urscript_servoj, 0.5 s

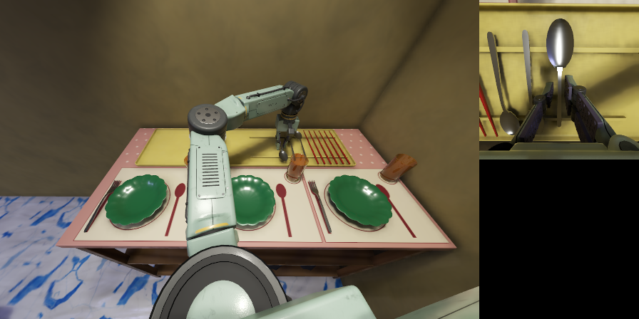R joints -2 101 97 73 -103 -87 -56, 736 -348 29, -1 0 -100, 24 97 0, 20. Torso joints 584. Base. Head -14 47. Camera 233 -19 533, 66 -16 -73, -24 -97 0
servoj([-0.0363, 1.7622, 1.6885, 1.2738, -1.7932, -1.5214, -0.9731])
rq_move(213)
set_torso([0.584])
set_base([0.000, 0.000, 0.0000])
set_head([-0.2446, 0.8211])

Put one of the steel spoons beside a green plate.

servoj([-0.0386, 1.7620, 1.6877, 1.2759, -1.7924, -1.5206, -0.9737])
rq_move(255)
set_head([-0.2459, 0.8211])
